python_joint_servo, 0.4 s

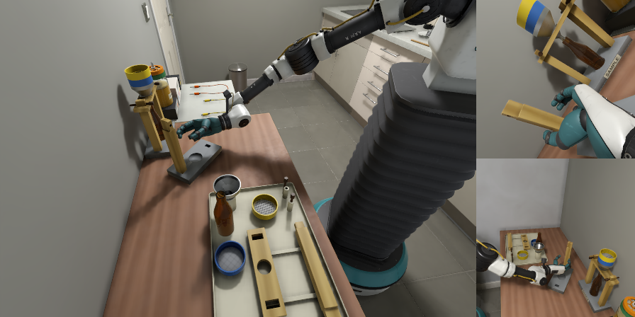R joints -15 58 37 -118 -31 -62, 331 -776 160, 99 -14 5, -12 -97 -20, 49, tips 15 15 124, 24 79 126, 7 78 126, -10 40 66, -21 39 59. Torso joints 435. Base. Camera 816 -357 619, -66 -30 -69, -39 92 -3
arm.servo_j([-0.263, 1.019, 0.653, -2.056, -0.545, -1.082])
arm.gripper.move(0.049)
arm.move_thumb(0.015, 0.015, 0.124)
arm.move_index(0.024, 0.079, 0.126)
arm.move_middle(0.007, 0.078, 0.126)
arm.move_ring(-0.010, 0.040, 0.066)
arm.move_little(-0.021, 0.039, 0.059)
torso.move(0.435)
base.move(0.000, 0.000, 0.000)

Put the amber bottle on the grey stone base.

arm.servo_j([-0.280, 0.978, 0.693, -1.960, -0.638, -0.893])
arm.move_thumb(0.016, 0.015, 0.125)
arm.move_middle(0.007, 0.079, 0.126)
arm.move_ring(-0.010, 0.041, 0.066)
